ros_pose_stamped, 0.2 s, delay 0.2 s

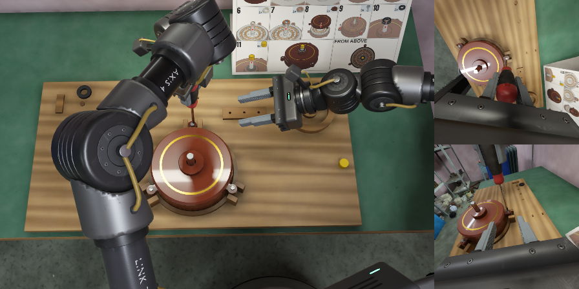R 564 -13 139, 23 89 -39, 97 -26 0, 46. L 593 96 232, 0 0 -100, 73 -69 0, 33. Base. Camera 143 167 1088, 35 -10 -93, -27 -96 0
right_pose: {position: {x: 0.5641, y: -0.0133, z: 0.1395}, orientation: {x: -0.661, y: -0.509, z: -0.437, w: 0.337}}
right_gripper: {position: 0.0462}
left_pose: {position: {x: 0.5929, y: 0.0960, z: 0.2318}, orientation: {x: 0.918, y: 0.396, z: -0.001, w: 0.002}}
left_gripper: {position: 0.0329}
base: {forward: 0.0000, left: 0.0000, turn_left: 0.000}

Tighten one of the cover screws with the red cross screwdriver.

right_pose: {position: {x: 0.5639, y: -0.0133, z: 0.1392}, orientation: {x: -0.662, y: -0.508, z: -0.437, w: 0.336}}
left_pose: {position: {x: 0.5952, y: 0.0953, z: 0.2320}, orientation: {x: 0.628, y: 0.778, z: 0.000, w: 0.002}}
left_gripper: {position: 0.0003}
base: {forward: 0.0002, left: 0.0000, turn_left: -0.001}
